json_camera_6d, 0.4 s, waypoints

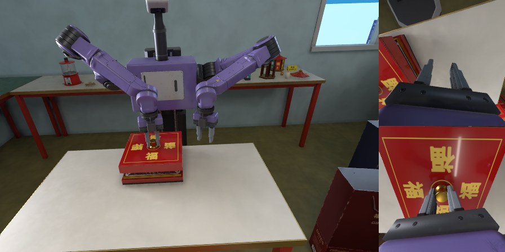R -154 71 899, 3 88 48, 97 -14 20, 29. L 71 53 932, 3 88 48, 92 16 -35, 43. Base. Camera 606, -3 -88 -48
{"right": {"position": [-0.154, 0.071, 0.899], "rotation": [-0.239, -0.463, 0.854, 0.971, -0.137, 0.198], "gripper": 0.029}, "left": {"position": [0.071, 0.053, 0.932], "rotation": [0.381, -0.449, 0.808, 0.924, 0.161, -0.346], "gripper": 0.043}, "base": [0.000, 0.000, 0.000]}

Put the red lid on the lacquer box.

{"right": {"position": [-0.154, 0.087, 0.908], "rotation": [-0.239, -0.463, 0.854, 0.971, -0.136, 0.198], "gripper": 0.019}, "left": {"position": [0.071, 0.053, 0.932], "rotation": [0.381, -0.449, 0.808, 0.924, 0.161, -0.346], "gripper": 0.043}, "base": [0.000, 0.000, 0.000]}
